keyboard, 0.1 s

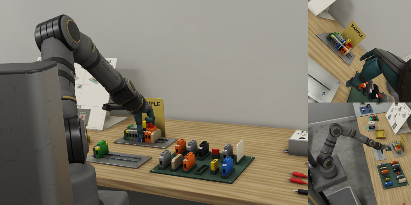R -54 455 1502, 11 97 22, 47 -24 85, 49, tips 13 -3 105, 13 81 105, 5 37 62. Base. Camera 555, -2 24 97, 100 7 0

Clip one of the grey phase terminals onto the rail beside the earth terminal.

> d23 f3 s4
